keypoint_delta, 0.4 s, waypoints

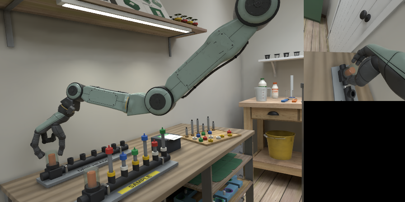R -418 260 844, 0 100 1, -99 0 -12, 52, tips 19 21 148, 31 91 150, 8 92 150, -13 49 79. Base. Camera 378, -1 10 100, 100 6 0

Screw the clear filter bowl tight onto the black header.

R500501502490499519512499477t500499500i500500500m500500500r500500500 B500500500
